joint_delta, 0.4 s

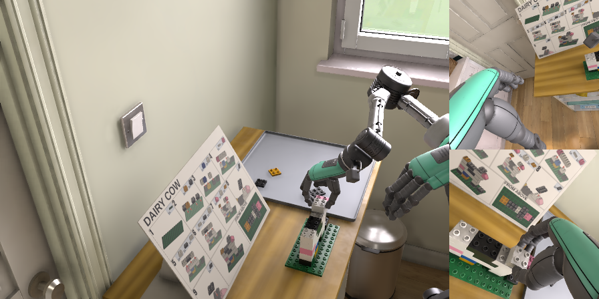R joints -43 122 76 132 75 -95 97, 464 -190 126, 2 -1 -100, 89 -46 2, 27, tips 15 25 124, 24 67 126, 7 67 125, -10 43 56, -22 42 51. L joints 148 43 -70 116 107 -110 76, 349 95 347, 0 0 -100, -100 0 0, 96, tips 15 12 123, 21 -106 124, 4 -106 125, -13 -107 122, -28 -104 102. Torso joints 159. Base. Camera 691 751 909, 1 -84 -54, -100 2 -5

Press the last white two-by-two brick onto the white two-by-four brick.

R486498487507480510511484t503525492i499488496m499488495r500500500l501500500 L499499499498499500499500 B500500500
